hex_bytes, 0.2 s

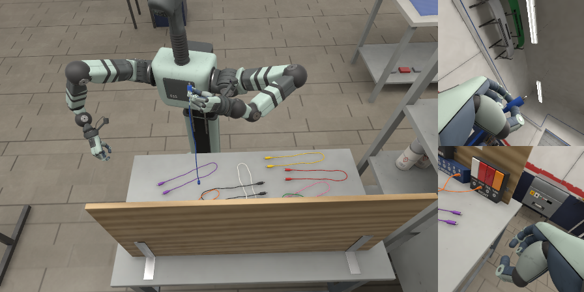R -543 1093 749, 42 91 1, 3 0 -100, 10, tips 14 24 91, 15 55 92, 5 37 63, -9 34 56. L -115 600 648, -88 -41 25, 5 43 90, 2, tips 15 -29 90, 15 -49 91, 5 -38 52, -9 -36 47. Base. Camera 1247, -2 81 59, 100 3 0

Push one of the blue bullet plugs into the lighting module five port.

7FC7FE7FF800800800E058008008008008008008008008008008008007FF801807800800800FFF800800800800800800800800800800800800800800800
